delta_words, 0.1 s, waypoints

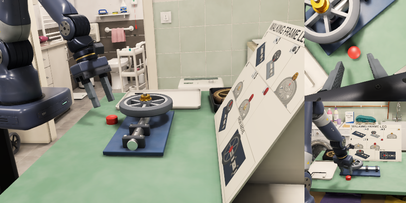R -161 251 833, 29 94 -18, -53 0 -85, 52. Base. Camera 1170, -2 30 95, 100 7 0

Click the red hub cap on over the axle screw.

R right 10 down 20 tipaway 0 close 3 B500500500
